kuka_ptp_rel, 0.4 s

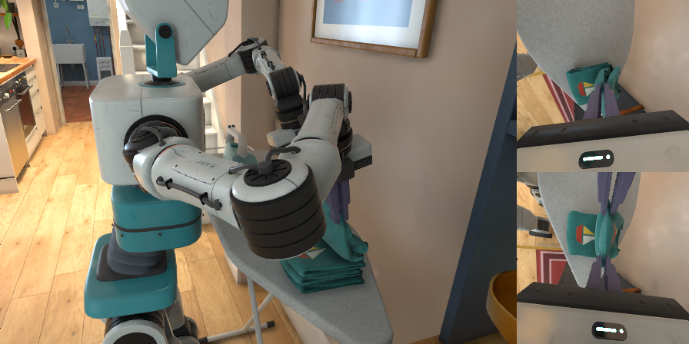R joints 110 70 -92 129 -82 81 -33, 401 -231 1059, 26 19 -95, 96 2 27, 8. L joints 113 0 -94 99 95 -77 15, 393 -115 1058, 28 -15 -95, 96 11 27, 8. Torso joints 386. Base. Camera 53 -858 1434, 25 89 -38, 97 -26 2

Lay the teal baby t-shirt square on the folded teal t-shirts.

R: PTP_REL {A1 -1.38, A2 3.06, A3 -0.58, A4 4.17, A5 -1.36, A6 -1.12, A7 1.02}
R: GRIP(6.8)
L: PTP_REL {A1 0.43, A2 -0.85, A3 -1.54, A4 3.51, A5 -0.85, A6 1.93, A7 4.32}
L: GRIP(6.7)
SET_torso({t1 -0.8})
